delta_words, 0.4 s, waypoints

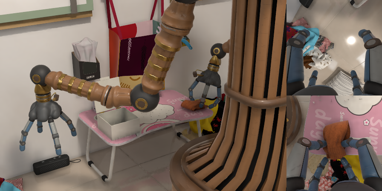R 289 921 2045, -29 94 -19, 19 25 95, 73, tips 0 -46 178, 45 0 178, 0 46 178, -45 0 178. L -406 849 1546, 0 100 0, 85 0 52, 195, tips 0 110 179, 110 0 179, 0 -110 179, -110 0 179. Base. Camera 1197, -1 39 92, 100 2 0

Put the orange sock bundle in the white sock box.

R right 9 down 7 away 5 tipnear 8 tipleft 13 close 21t500509498i487500497m500487497r512500497 L right 0 B500500500
